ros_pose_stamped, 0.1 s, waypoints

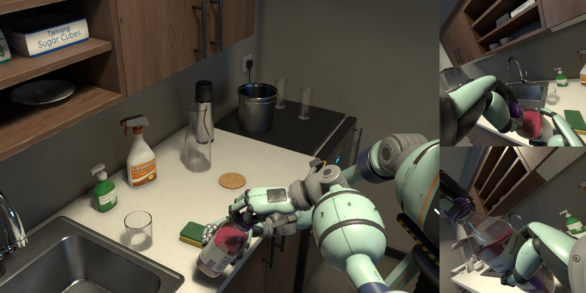R 558 -184 138, 70 67 -26, 70 -55 46, 65, tips 13 6 124, 20 85 125, 3 86 125, -12 87 121. L 509 -141 268, 31 -35 -88, -93 7 -35, 31, tips 15 -21 124, 25 -65 125, 7 -69 125, -11 -43 56. Camera 741 582 899, -20 -84 -51, -97 23 0
right_pose: {position: {x: 0.5579, y: -0.1842, z: 0.1380}, orientation: {x: -0.642, y: -0.467, z: -0.602, w: 0.080}}
right_gripper: {position: 0.0649}
right_thumb: {thumb_x: 0.0133, thumb_y: 0.0055, thumb_z: 0.1241}
right_index: {index_x: 0.0204, index_y: 0.0850, index_z: 0.1252}
right_middle: {middle_x: 0.0034, middle_y: 0.0859, middle_z: 0.1252}
right_ring: {ring_x: -0.0124, ring_y: 0.0866, ring_z: 0.1214}
left_pose: {position: {x: 0.5086, y: -0.1405, z: 0.2681}, orientation: {x: -0.639, y: 0.730, z: -0.242, w: 0.000}}
left_gripper: {position: 0.0310}
left_thumb: {thumb_x: 0.0151, thumb_y: -0.0213, thumb_z: 0.1242}
left_index: {index_x: 0.0246, index_y: -0.0653, index_z: 0.1254}
left_middle: {middle_x: 0.0068, middle_y: -0.0693, middle_z: 0.1254}
left_ring: {ring_x: -0.0107, ring_y: -0.0428, ring_z: 0.0559}

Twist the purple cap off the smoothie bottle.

right_pose: {position: {x: 0.5563, y: -0.1842, z: 0.1390}, orientation: {x: -0.642, y: -0.467, z: -0.603, w: 0.081}}
right_gripper: {position: 0.0500}
right_thumb: {thumb_x: 0.0193, thumb_y: 0.0550, thumb_z: 0.1124}
right_index: {index_x: 0.0198, index_y: 0.0563, index_z: 0.1203}
right_middle: {middle_x: 0.0041, middle_y: 0.0710, middle_z: 0.1223}
right_ring: {ring_x: -0.0124, ring_y: 0.0799, ring_z: 0.1216}
left_pose: {position: {x: 0.5076, y: -0.1382, z: 0.2675}, orientation: {x: -0.892, y: 0.381, z: -0.220, w: -0.105}}
left_gripper: {position: 0.0155}
left_thumb: {thumb_x: 0.0174, thumb_y: -0.0502, thumb_z: 0.1163}
left_index: {index_x: 0.0223, index_y: -0.0541, index_z: 0.1220}
left_middle: {middle_x: 0.0059, middle_y: -0.0548, middle_z: 0.1194}
left_ring: {ring_x: -0.0107, ring_y: -0.0429, ring_z: 0.0560}
